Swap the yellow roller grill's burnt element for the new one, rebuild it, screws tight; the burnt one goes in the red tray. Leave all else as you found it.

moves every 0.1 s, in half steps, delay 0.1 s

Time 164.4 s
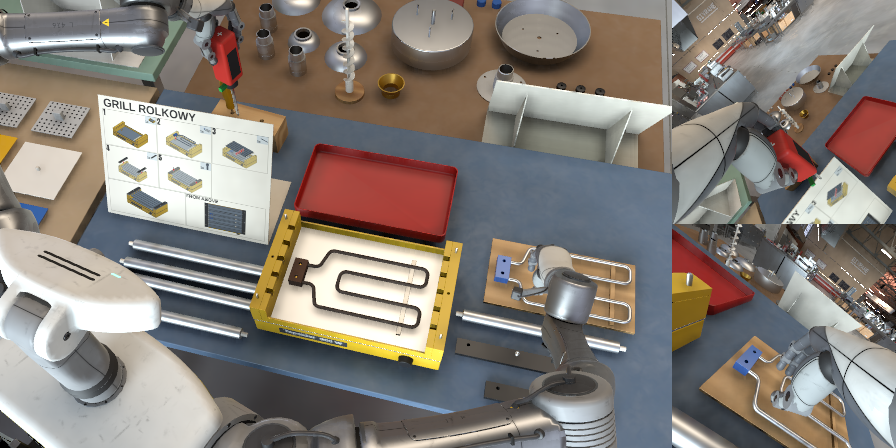C557 R588797411500599513519487597032t515526634i525575635m506575635r489575631e560703310 L433697483500600500445500417036t514476634i526425635m507424635r489453560e332657437

Lt504464487
Lt504463487
R493496499t499496500i500504500m501504500r500504500 Lt504463487
R479488500t499493500i500507500m501508500r500508500 Lt504463487
R453472499t498490500i500510500m500510500r500510500 Lt504464487
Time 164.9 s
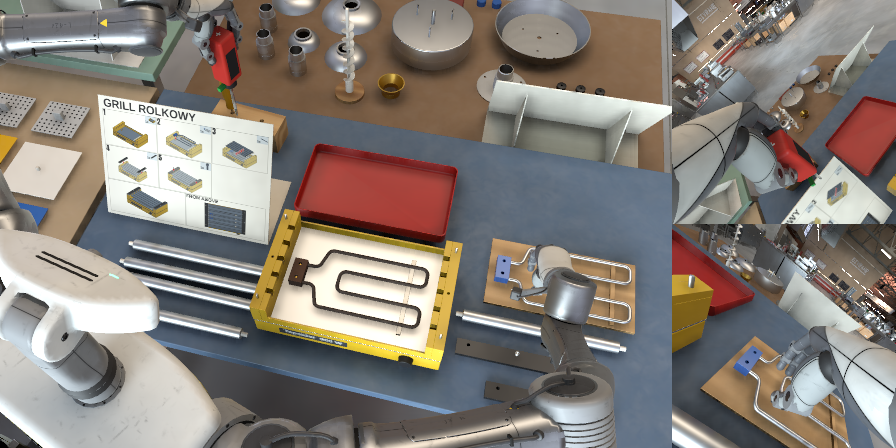C557 R587797411500599513518487597034t514526634i525576636m506576635r489576631e561703310 L432697483500600500445500417036t514476634i526425635m507424635r489453560e331657437

R426456499497502500500t498489500i500511500m500511500r500511500 Lt504464487
R401444501496502502500t498489500i500511500m500511500r500511500 Lt504464487
R387438502496502502500 Lt504463487
R378436503496502502500 Lt504463487
R377438502495502503500 Lt504463487
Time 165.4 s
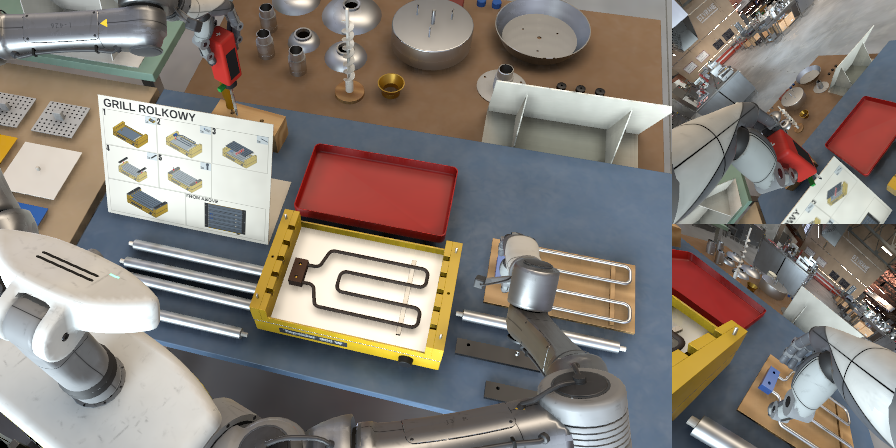C557 R567785412500599512520489597066t512510634i525592636m507592635r488593631e560691307 L432697483500600500445500417036t514476634i526425635m507424635r489453560e331657437

R371450502495502503500e484444537 Lt504464487
R367472504493502502500 Lt504464487
R363492503 Lt504464487
R363508503495502503500 Lt504463487
R363516503495502503500e482516582 Lt504463487
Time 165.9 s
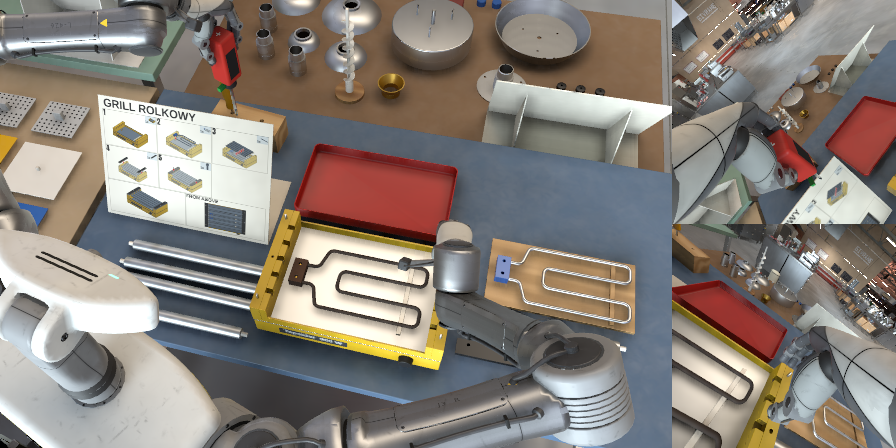C557 R532775412499600508523493597068t512509634i525593636m507593635r489594631e557680314 L432697483500600500445500417036t514476634i526425635m507424635r489453560e331657437

R364520504496502502500e475518592 Lt504463487
R370518503496502502500 Lt504464487
R380518501 Lt504464487
R403512498496500502500 Lt504464487
R436508497e471510554 Lt504463487
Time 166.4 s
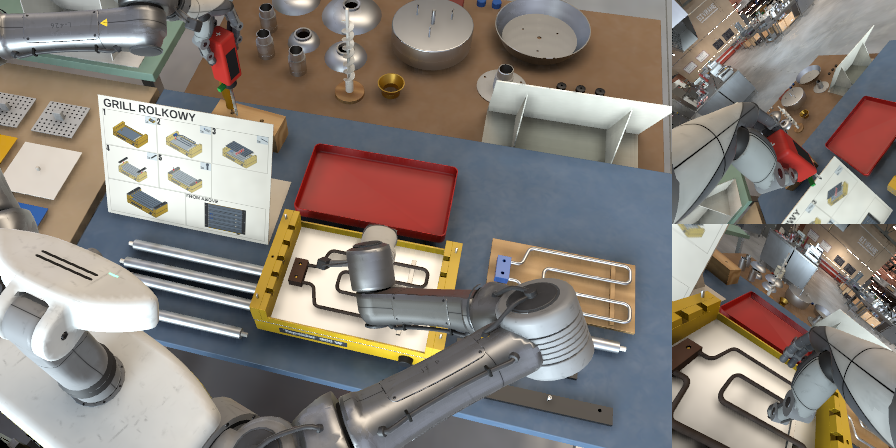C557 R497780413497600504525497597068t512509634i525593636m507593635r489594631e551686336 L432697483500600500445500417036t514476634i526425635m507424635r489453560e331657437

R467504498e484500531 Lt504463487
R489500498500500500500e495500512 Lt504463487
Re497506503 Lt504464487
Lt504464487
Lt504464487
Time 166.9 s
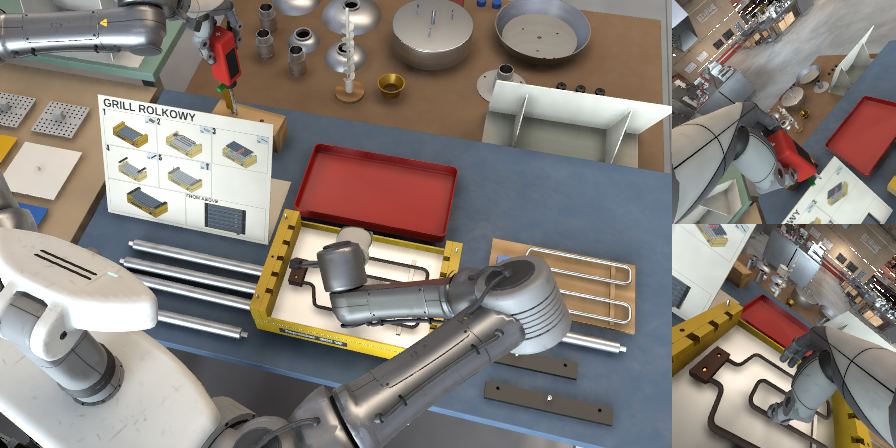C557 R488782413497600502525498597068t512509634i525593636m507593635r489594631e547688343 L432697483500600500445500417036t514476634i526425635m507424635r489453560e331657437

Lt504463487
Lt504463487
R503498497 Lt504463487
Lt504464487
Lt504464487
Lt504464487
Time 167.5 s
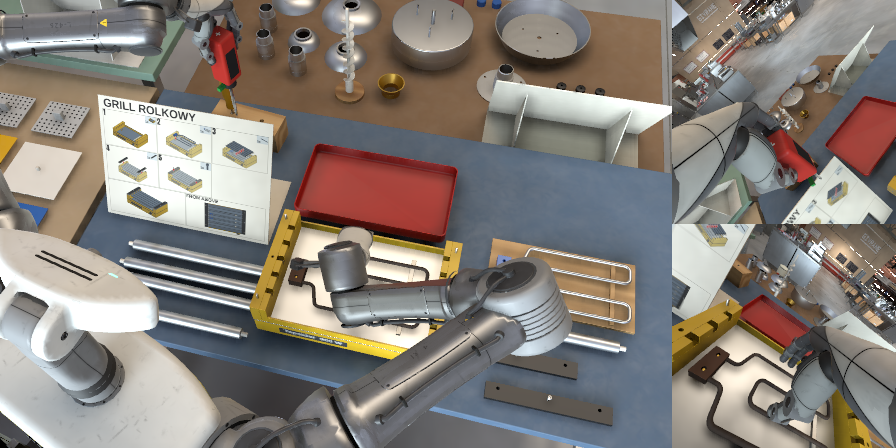C557 R488781413497600502525498597068t512509634i525593636m507593635r489594631e548688343 L432697483500600500445500417036t514476634i526425635m507424635r489453560e331657437

Lt504463487
R500500497 Lt504463487
R500510494 Lt504463487
R500522494 Lt504464487
R499542492 Lt504464487
R498556490e501546508 Lt504464487
R499556492 Lt505463487
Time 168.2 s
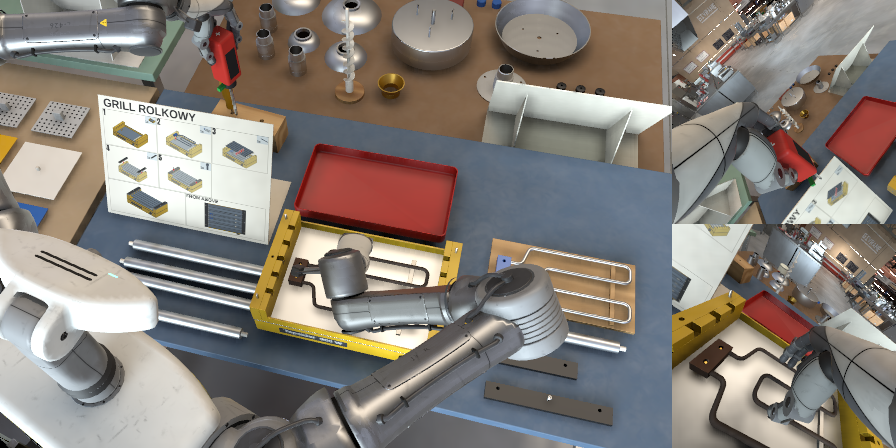C557 R488788412497600502525499597068t512509634i525593636m507593635r489594631e548693343 L432697483500600500445500417036t514476634i526425635m507424635r489453560e331657437

R500544494 Lt505463487
R500532497 Lt505463487
R500520497 Lt504464487
R500508497 Lt504464487
Lt504464487
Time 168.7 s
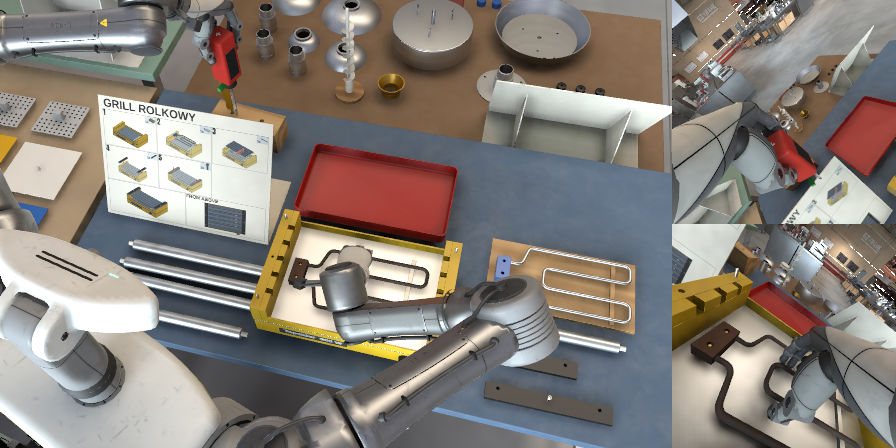C557 R488798412497600502525498597068t512509634i525593636m507593635r489594631e548702344 L432697483500600500445500417036t514476634i526425635m507424635r489453560e331657437

R500502497 Lt505463487
Lt505463487
Rt501504500i500499500m500498500r500498500 Lt505463487
R500500497t501507500i500495500m500495500r500495500 Lt505464487
R500498497t502510500i500492500m500491500r500492500 Lt504464487
Rt501506500i500490500m500489500r500490500 Lt505464487
Rt501504500i500495500m500495500r500495500 Lt505463487
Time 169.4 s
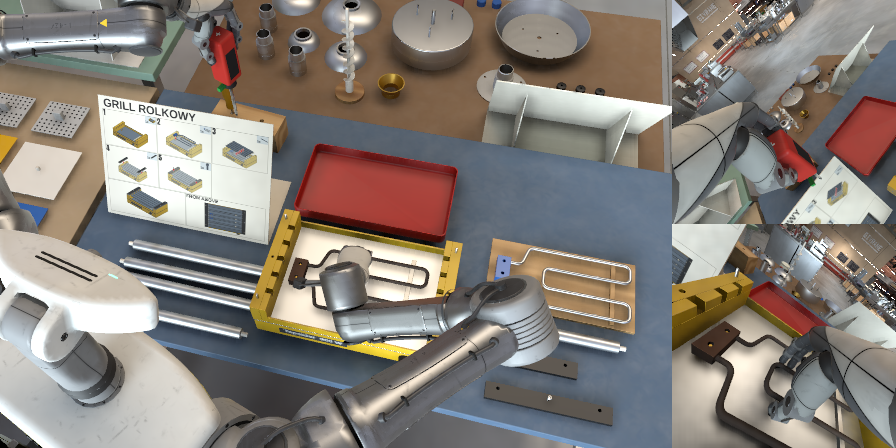C557 R488798412497600502525499597059t512513634i525588636m507588635r489589631e548702344 L432697483500600500445500417036t514476634i526425635m507424635r489453560e331657437

Rt500506500m500499500r500495500 Lt505463487
R501498496t502522497i499491498m500497499r500498500 Lt505463487
Rt503536492i498483497m500493498r500496499 Lt505464487
Rt504540490i498480496m500490498r500495499 Lt505464487
R501496498502500504500t504539489i498478495m499488497r500494499 Lt505464487
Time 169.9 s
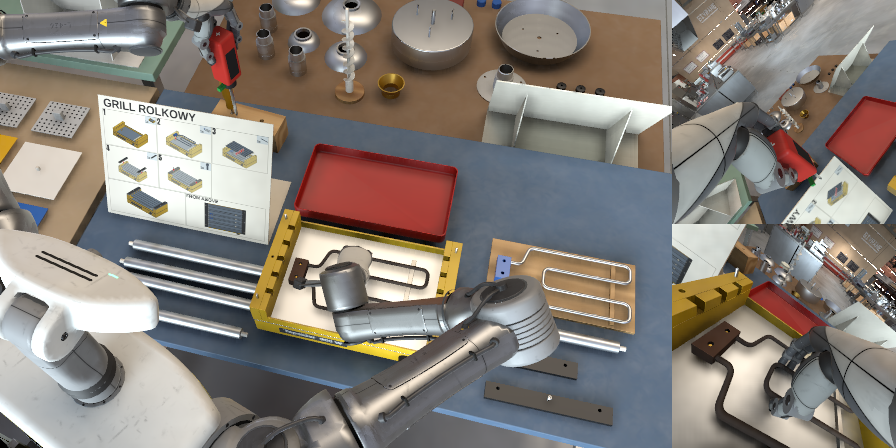C557 R488798412497600502525499597052t513517634i525584635m507585635r488585631e548702344 L432697483500600500445500417036t514476634i526425635m507424635r489453560e331657437

R503494497503500508500t503537490i498479496 Lt505463487
R503492497504500511500t503534491i498481496m500489498r500495499 Lt505463487
R500490497503502508500t502531493i499483497m500491498 Lt505463487
R500490497502502504500t502527494i499485497r500496500 Lt505464487
R503490497t501524495i499486498m500493499r500497500 Lt505464487
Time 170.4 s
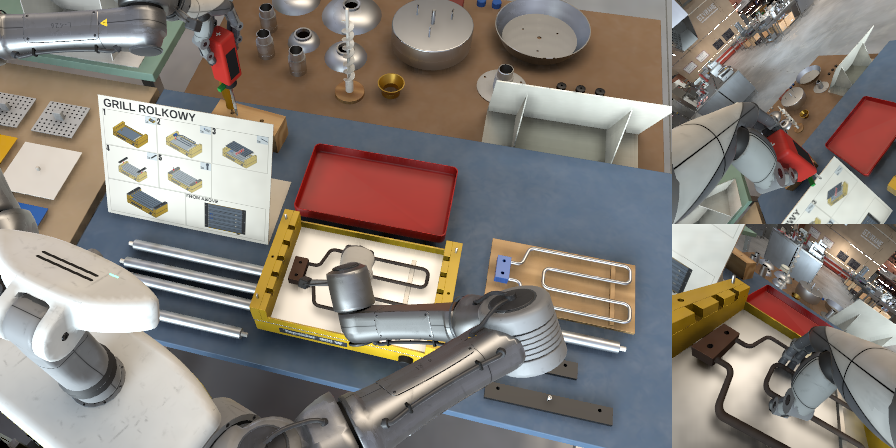C557 R488796412491599504525498597051t513517634i525584635m507584635r488585631e550703341 L432697483500600500445500417036t514476634i526425635m507424635r489453560e331657437

R501490498t501522496i499488498 Lt505464487
R498490499t501521497m500494499 Lt505463487
R500490497t501521497i499489499e500488506 Lt505463487
R501490496t501522496 Lt505463487
R500492497t501525495i499487498 Lt505464487
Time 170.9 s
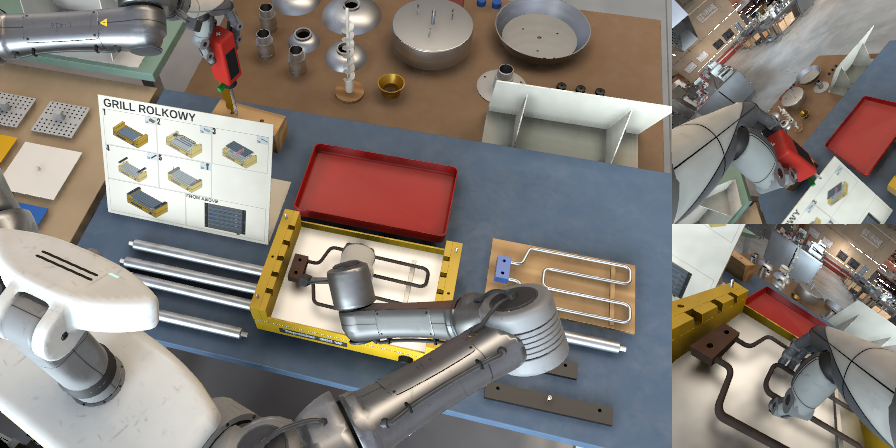C557 R488795412490599504526499597052t513516634i525584636m507584635r488585631e550701340 L432697483500600500445500417036t514476634i526425635m507424635r489453560e331657437

Rt501525495m500493499 Lt505464487
Rt501526495i498486498 Lt505464487
Rt501527494i498486497m500492498 Lt505463487
R500496497t501527494 Lt505463487
R500488494t501527494 Lt505463487
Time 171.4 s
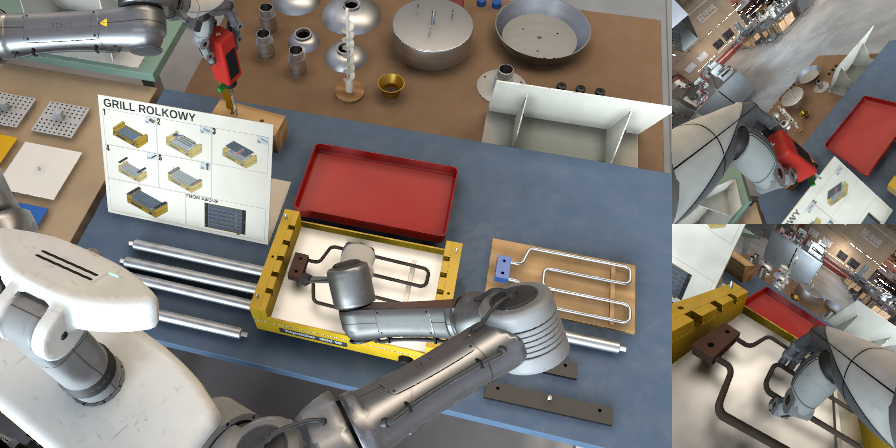C557 R488794412490599504526499597052t513516634i525584635m507584635r488585631e550700340 L432697483500600500445500417036t514476634i526425635m507424635r489453560e331657437

R500478494t501527495i499485498 Lt505464487
R500462497t501527495r501496499 Lt505464487
R500448500t501527495 Lt505464487
R502440504t501526495e497446497 Lt505463487
R502442513t501526495i499486498r500497500e492446503 Lt505463487
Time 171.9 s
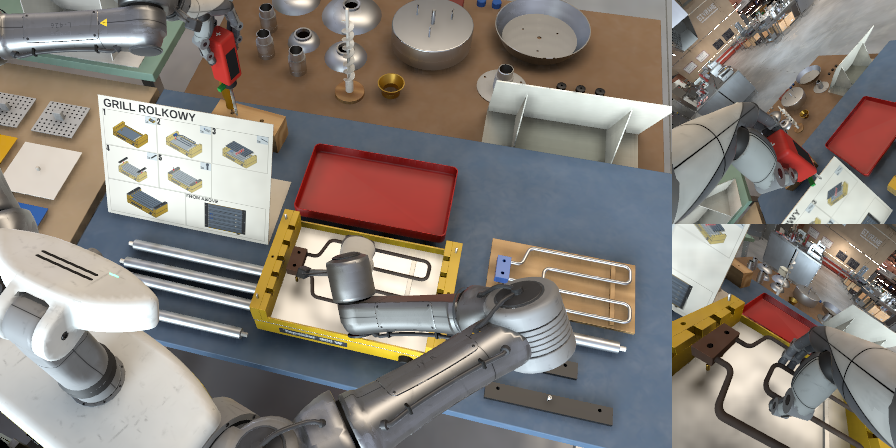C557 R488785412490599504526498597052t513516634i525584636m507584635r489585631e550695339 L432697483500600500445500417036t514476634i526425635m507424635r489453560e331657437

R506460532t501525495i499487498m500493499e490458512 Lt505463487
R512478556500498500500t501525495e483474525 Lt505464487
R518490577t501524496e474486539 Lt505464487
R519494591t501524496i498487498e469494548 Lt505464487
R521496598500500497500t501525495e464496554 Lt505463487
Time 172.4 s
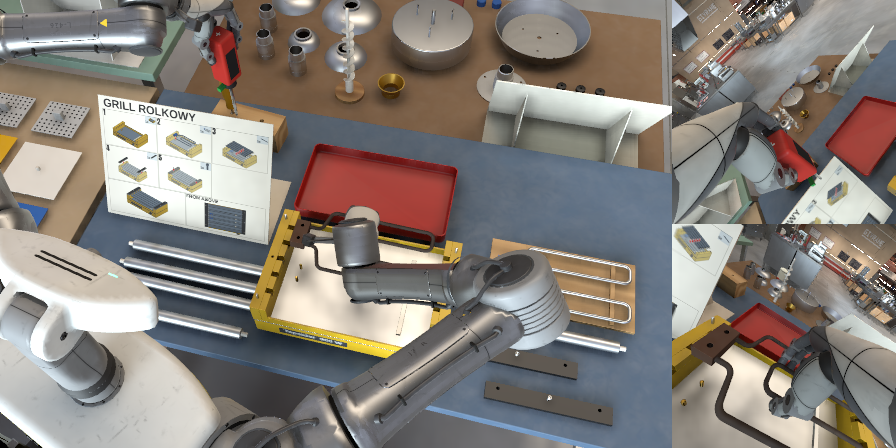C557 R491779427490599503525499597052t513516634i526584636m507584635r489585631e546685344 L432697483500600500445500417036t514476634i526425635m507424635r489453560e331657437

R523496599t501525495e459498557 Lt505463487
R522504596501498498500t501525495e457506555 Lt505463487
R522516593t501526495e456520557 Lt505464487
R522530591t501526495i499486498e454538558 Lt505464487
R520542586t501526495e450550560 Lt505464487
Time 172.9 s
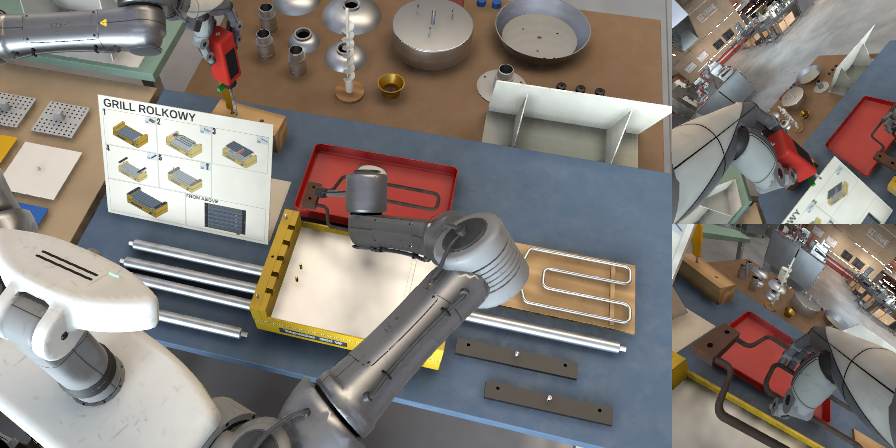C557 R497781453491600502523500597052t513516634i525584636m507584635r489585631e535685359 L432697483500600500445500417036t514476634i526425635m507424635r489453560e331657437

R520548584503500497500t501526495e444554558 Lt505463487
R518548580t501526495e435554560 Lt505463487
R515540568t501525495e438550550 Lt505463487
R514528554501500498500t501525495e445544542 Lt505464487
R511520536t501525495e457534531 Lt505464487
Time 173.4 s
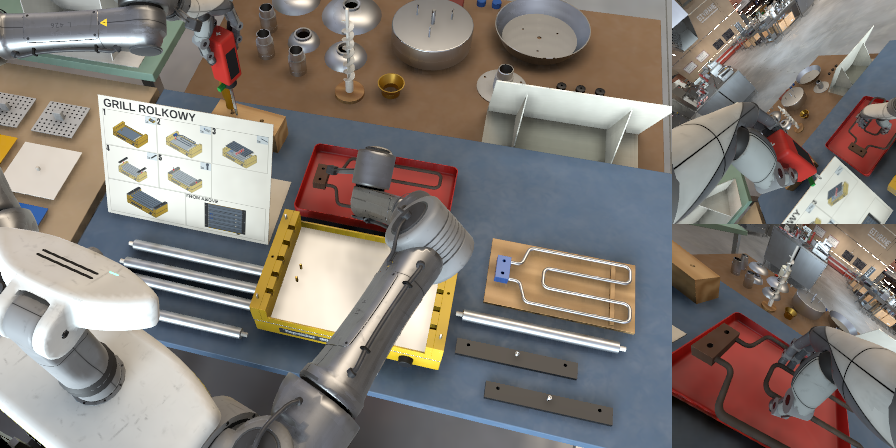C557 R501794475491600501523501597052t513516634i525584636m507584635r489585631e520696373 L432697483500600500445500417036t514476634i526425635m507424635r489453560e331657437

R507512519t501525495e469528521 Lt505464487
R503506505503500497500t501525495e485520508 Lt505463487
Rt501525495e490508505 Lt505463487
Rt501525495 Lt505463487
Rt501525495 Lt505464487
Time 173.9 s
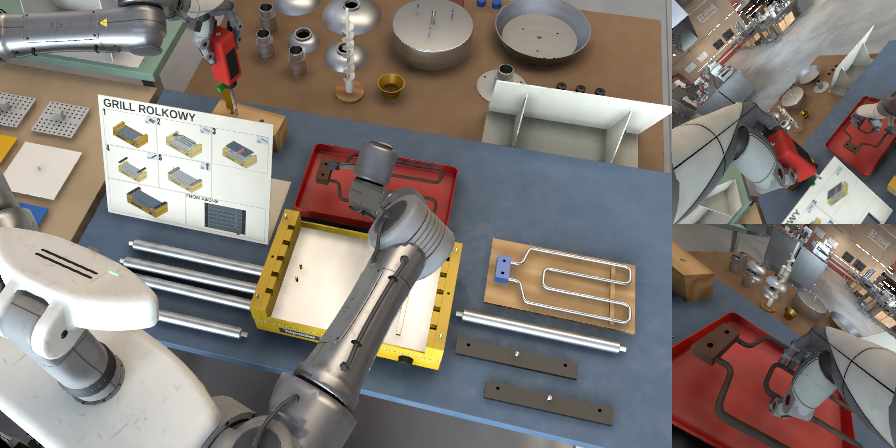C557 R502796480492600502523500597052t513516634i525584636m507584635r489585631e513700377 L432697483500600500445500417036t514476634i526425635m507424635r489453560e331657437

Rt501525495 Lt505464487
Rt501525495 Lt505464487
Rt501525495 Lt505463487
Rt501525495 Lt505463487
R501496493t501525495 Lt505463487
R499496492t501525495 Lt505464487
Rt501525495 Lt505464487
Rt501525495 Lt505464487
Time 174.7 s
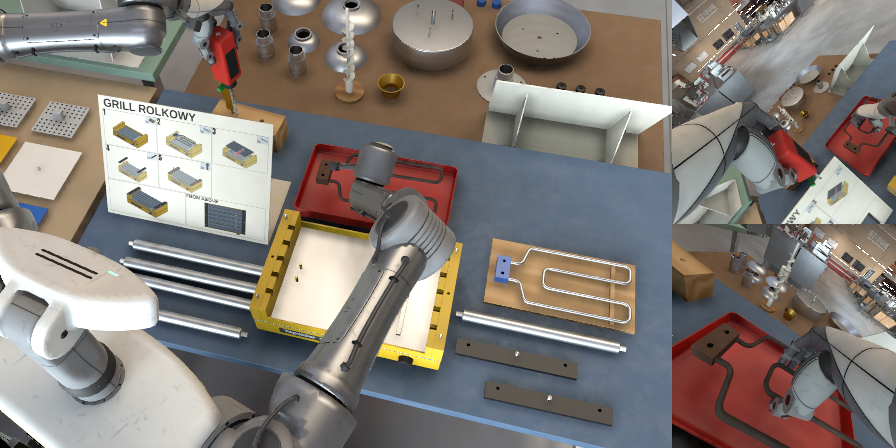C557 R502796480493600502523500597052t513516634i525584636m507584635r489585631e514700377 L432697483500600500445500417036t514476634i526425635m507424635r489453560e331657437

Rt501525495 Lt505463487
Rt501525495 Lt505463487
R498502496t501525495 Lt505463487
R496510499502502501500t501525495 Lt505464487
R493524502t501525495 Lt505464487
R493540502501502498500t501525495 Lt505464487
R494550500501502498500t501525495i499487498 Lt505463487
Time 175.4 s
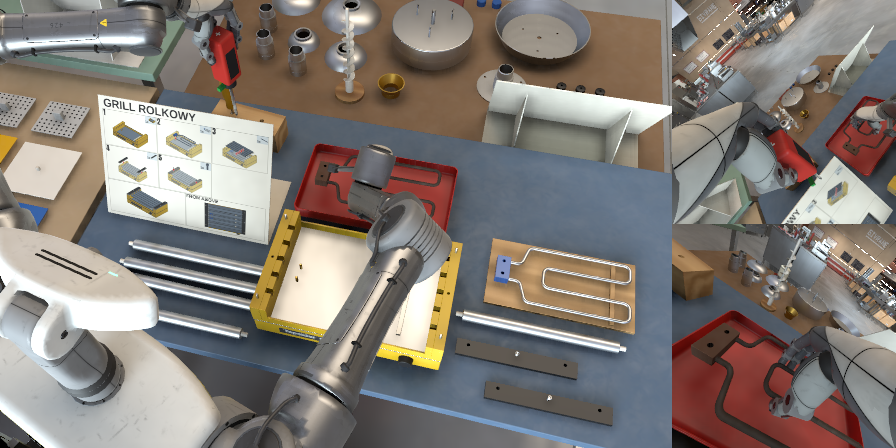C557 R501800481492600503524499597052t513516634i525584636m507584635r489585631e513703378 L432697483500600500445500417036t514476634i526425635m507424635r489453560e331657437

R497546500t501525495 Lt505463487
R500534497t501525495 Lt505463487
R500524494t501525495e491540498 Lt505464487
R500514494t500513498i499493499m500496499r500498500e494534498 Lt505464487
Rt500499500i500499500m500499500r500499500 Lt505464487
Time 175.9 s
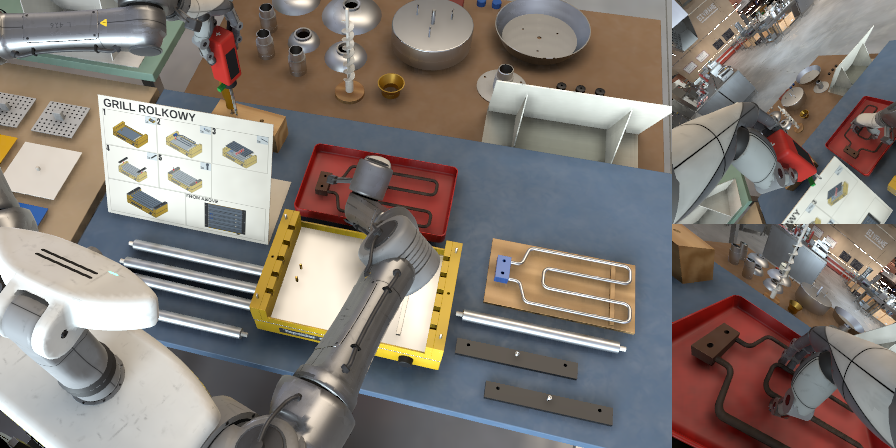C557 R501811481493600503524499597052t513516634i526584636m507584635r489585631e510715378 L432697483500600500445500417036t514476634i526425635m507424635r489453560e331657437

R500500494i500501500m500501500r500501500 Lt505463487
Lt505463487
R500500494t500501500i500502500m500502500r500502500 Lt505463487
Rm500503500r500502500 Lt505464487
Rt500497500i500505500m500507501r500505500 Lt505464487
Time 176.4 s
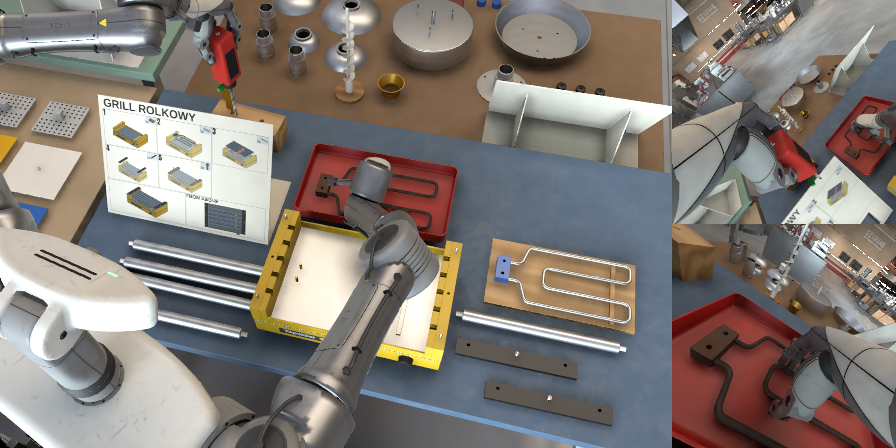C557 R501812482493600503524499597056t512513634i526586636m507585635r489586631e510717378 L432697483500600500445500417036t514476634i526425635m507424635r489453560e331657437

Rt499494500i500507500m500510501r500507500 Lt505464487
Rm500510501 Lt505463487
Rt500497500i499503500m499509500 Lt505463487
R499496492t500501500m499506500 Lt505463487
R499482492t500501500 Lt505464487
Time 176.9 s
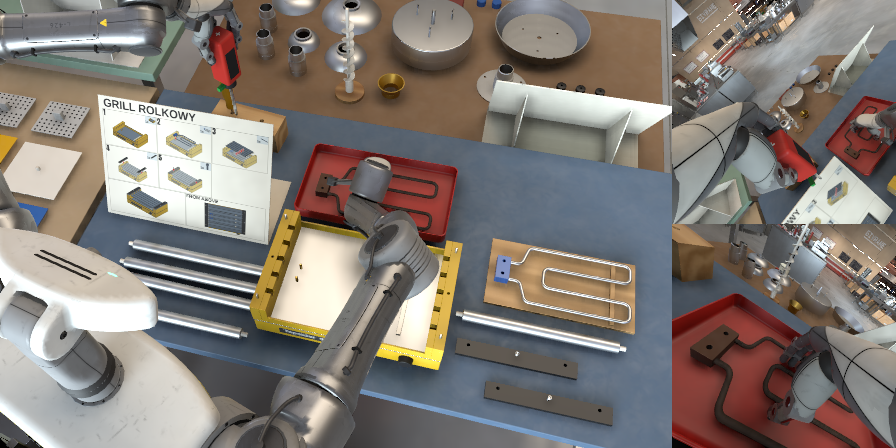C557 R501812482493600503524499597070t512508634i525593636m506595635r489593631e510717378 L432697483500600500445500417036t514476634i526425635m507424635r489453560e331657437

R501464493m500501500 Lt505464487
R505448491m500496500 Lt505464487
R517444483t500503500m500499500 Lt505463487
R542454467t500500499e536454483 Lt505463487
R566466451500500500500t500499500m500498500e551460472 Lt505463487
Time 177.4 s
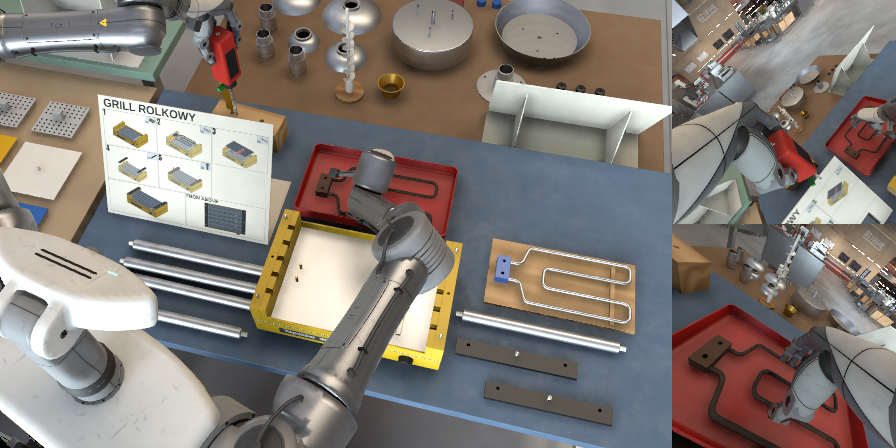C557 R503801480493600503524498597068t512510634i525593636m506596635r489594631e515709376 L432697483500600500445500417036t514476634i526425635m507424635r489453560e331657437

R589474437 Lt505464487
R604476429498500499500 Lt505464487
R610476426 Lt505464487
R607476426e553462445 Lt505463487
R606476427 Lt505463487
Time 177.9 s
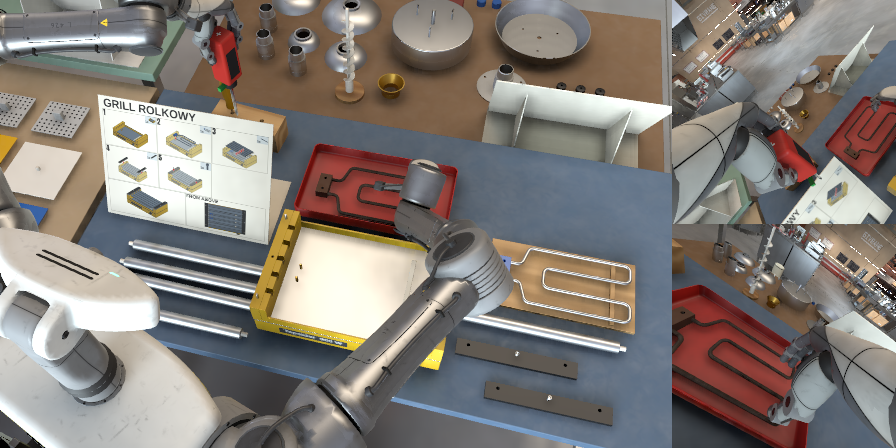C557 R529794464494600504524498597069t512508634i525593636m506594635r489594631e533700362 L432697483500600500445500417036t514476634i526425635m507424635r489453560e331657437

R607476429498500499500 Lt505463487
R608478427 Lt505464487
R606482427 Lt505464487
R606490427498502499500e525484459 Lt505464487
R606500427e527504457 Lt505463487
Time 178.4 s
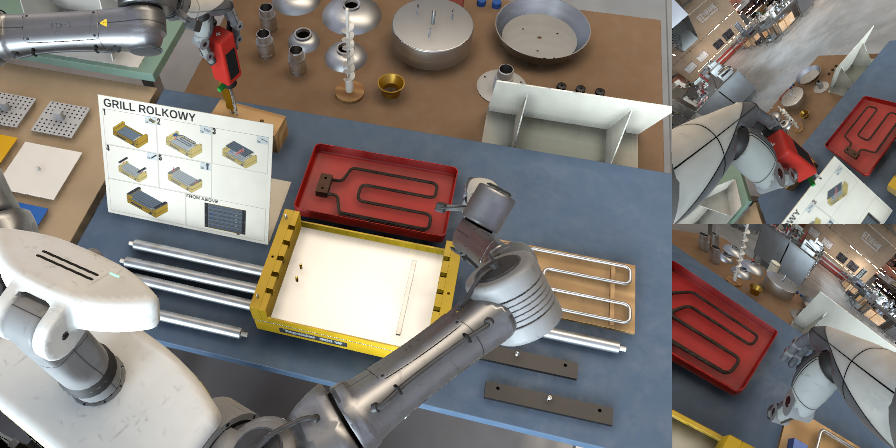C557 R558789446495600503524498597069t512508634i525593636m506594635r489594631e545691347 L432697483500600500445500417036t514476634i526425635m507424635r489453560e331657437

R607510426e524516460 Lt505463487
R606514427e521526460 Lt505463487
R603514430500500497500 Lt505464487
R597514431 Lt505464487
R590512436 Lt505464487
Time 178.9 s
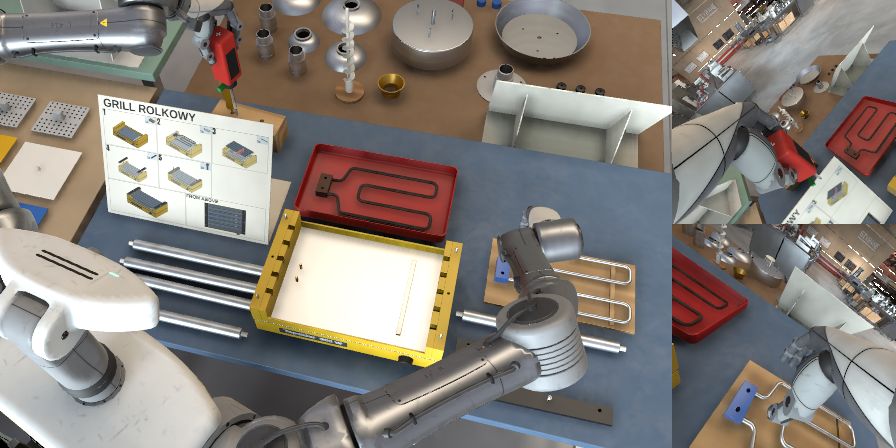C557 R587792428496600503525498597069t512508634i525593636m506594635r489594631e553695333 L432697483500600500445500417036t514476634i526425635m507424635r489453560e331657437

R576510447 Lt505463487
R551506462 Lt505463487
R527502478498500496500 Lt505463487
R508498491 Lt505464487
Lt505464487
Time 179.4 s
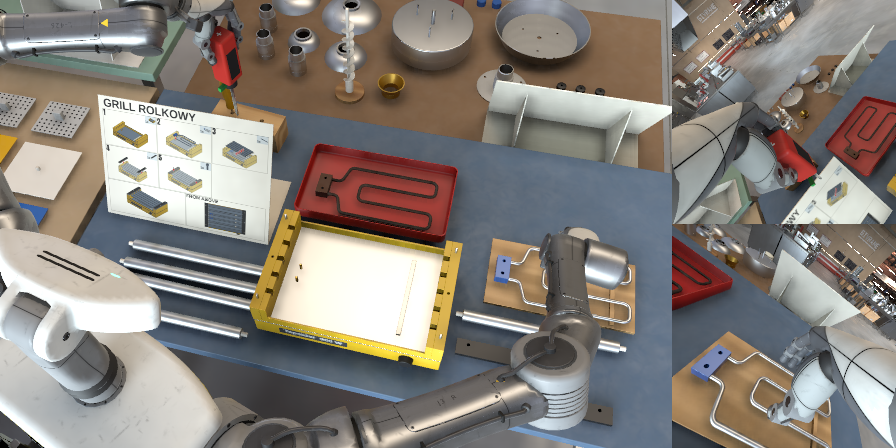C557 R603795418497600502525498597069t512508634i525593636m506594635r489594631e557707324 L432697483500600500445500417036t514476634i526425635m507424635r489453560e331657437

R497496497500500500500 Lt505464487
Lt505463487
Lt505463487
Lt505463487
Lt505464487
Lt505464487
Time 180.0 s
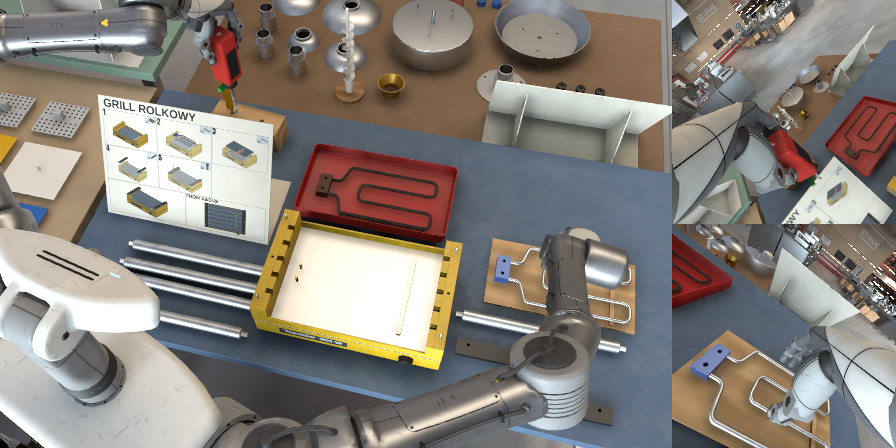C557 R603795418497600502525499597069t512508634i525593636m506594635r489594631e557707324 L432697483500600500445500417036t514476634i526425635m507424635r489453560e331657437

Lt505464487
Lt505463487
R497500497 Lt505463487
R496510499 Lt505463487
R496524499e491522519 Lt505464487
R494544500 Lt505464487
R494554500 Lt505464487
R494552498 Lt505463487
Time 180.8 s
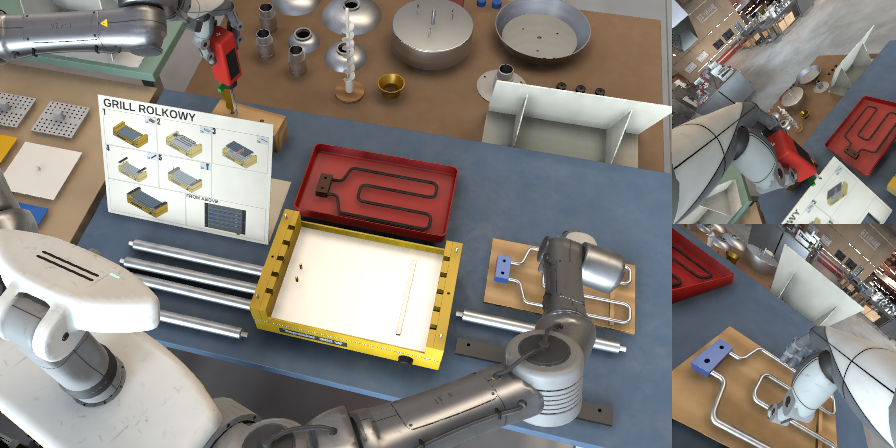C557 R602800418497600502525499597069t512508634i525593636m506594635r489594631e556711327 L432697483500600500445500417036t514476634i526425635m507424635r489453560e331657437

R497540497 Lt505463487
R497528497 Lt505463487
R498516496 Lt505464487
Lt505464487
Rt500501500 Lt505464487
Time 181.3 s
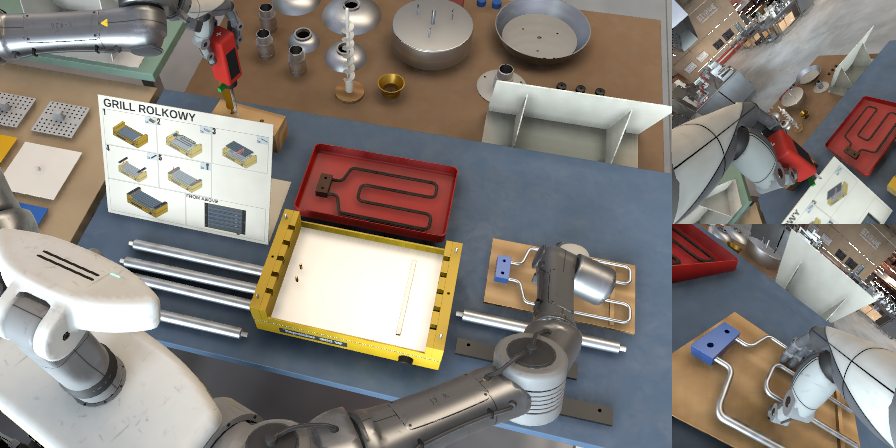C557 R602811419497600502525499597069t512508634i525593636m506593635r489594631e553720329 L432697483500600500445500417036t514476634i526425635m507424635r489453560e331657437

Lt505463487
Rm501499500 Lt505463487
Rt500502500i500499500m500498500r500498500 Lt505463487
R497498497t501506500i500495500m500494500r500494500 Lt505464487
R497496497t501509500i500492500m500491500r500491500 Lt505464487
Rt502512500i500490499m500489500r500494500 Lt505464487
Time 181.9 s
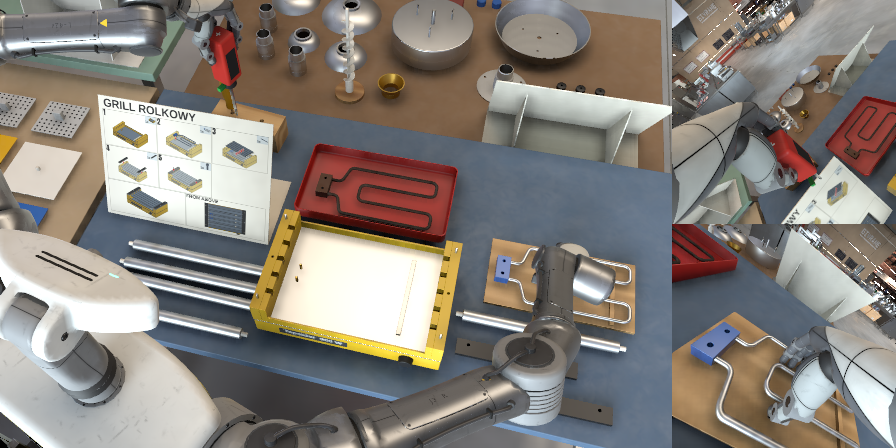C557 R602811419497600502525499597063t512510634i525590636m506590635r489590631e553720329 L432697483500600500445500417036t514476634i526425635m507424635r489453560e331657437

Rt501510500i500495500m500498500r500496500 Lt505463487
Rt502524496i499489498m500496499r500497500 Lt505463487
Rt503537491i499482497m500492498 Lt505463487
R496496499t503537490i499481496m500490497r500494499 Lt505464487
Rt503538489i498477495m500486497 Lt505464487
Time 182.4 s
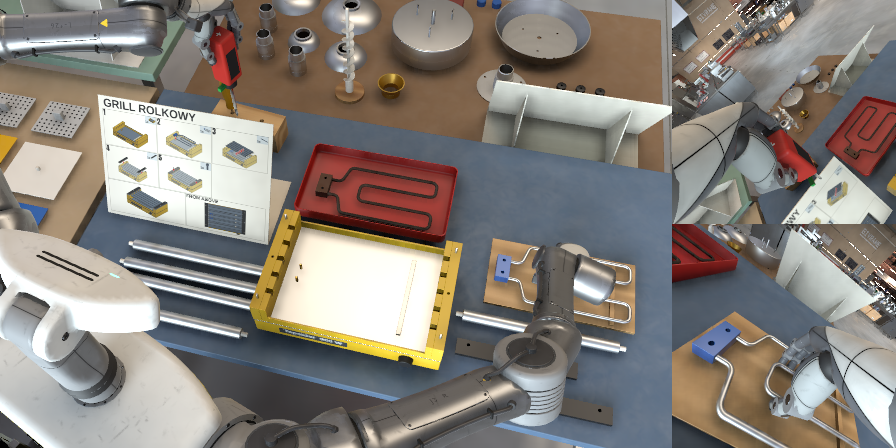C557 R602811418497600502525499597051t513518634i525585635m506585635r489586632e553720329 L432697483500600500445500417036t514476634i526425635m507424635r489453560e331657437

R497492497t503535490i498478495 Lt505464487
R497486497t502533492i498480496m500488498 Lt505463487
R497478497t502529493i499483497m500490498 Lt505463487
R495476496t497483505i501509503m500503502r500498501 Lt505463487
Rt495470507i502516504m500507502r500501501 Lt505464487
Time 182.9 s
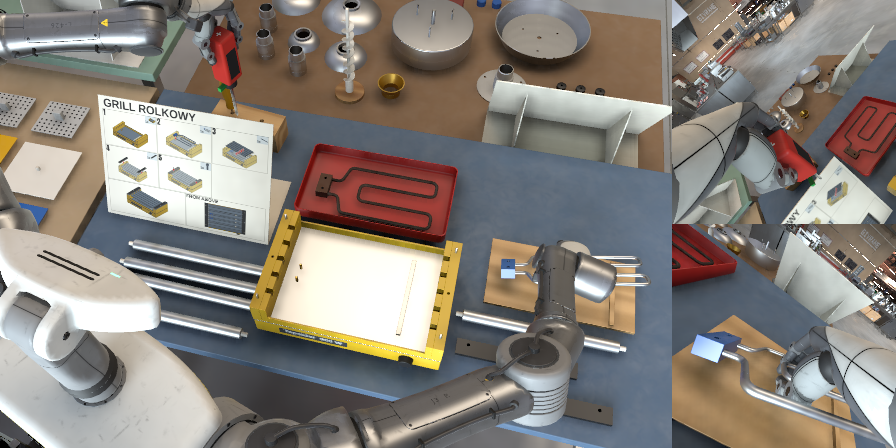C557 R602808419497600502525498597008t518546627i524568632m507574633r489580631e554718328 L432697483500600500445500417036t514476634i526425635m507424635r489453560e331657437

R498492496t494469506i501516503m500506502r500502500 Lt505464487
R497496497t497480502i501509501r500502500 Lt505464487
Rt498490500i500500499 Lt505463487
Rt500497499i500496499 Lt505463487
Rt501508500 Lt505463487
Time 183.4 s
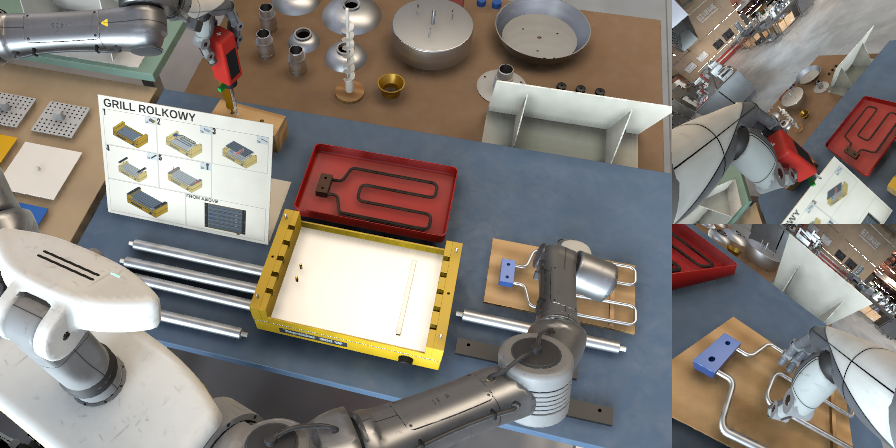C557 R602807419497600502525499597057t512509635i525583636m507581636r489582631e554717328 L432697483500600500445500417036t514476634i526425635m507424635r489453560e331657437

Rt502511500 Lt505464487
Lt505464487
R497498497 Lt505464487
Rt500498499i500504500m500504500r500504500 Lt505463487
R498494496t499493499i500507500m500508500r500507500 Lt505463487
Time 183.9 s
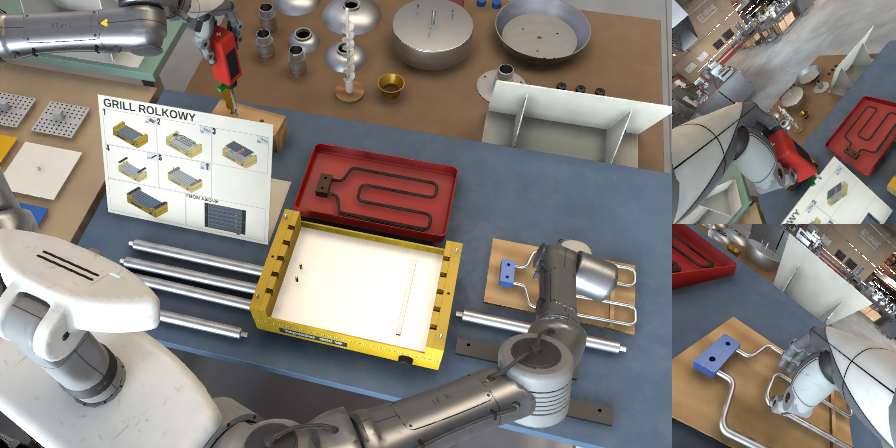C557 R602807419497600502525499597045t513519634i525581635m507581636r489582631e554717328 L432697483500600500445500417036t514476634i526425635m507424635r489453560e331657437

R500492494t498490499i500510500m500510499r500510500 Lt505463487
R501492493t499491500i500508500m500508500r500508500 Lt505464487
R502494491500498500500t499495500r500505500 Lt505464487
R502496491 Lt505464487
R502498491 Lt505463487
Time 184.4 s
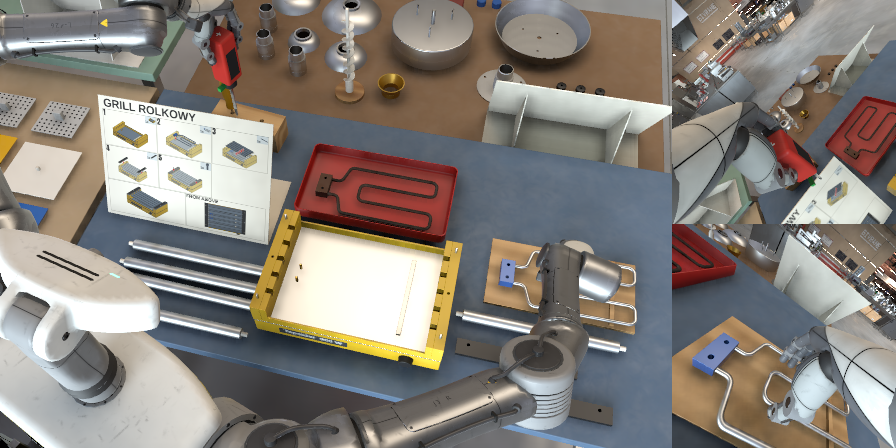C557 R603806417497600502524499597068t512509634i525592635m507593636r489593632e555716327 L432697483500600500445500417036t514476634i526425635m507424635r489453560e331657437

R502496491 Lt505463487
R501494493500498500500 Lt505463487
R500494494 Lt505464487
R498500496 Lt505464487
R497512497 Lt505464487
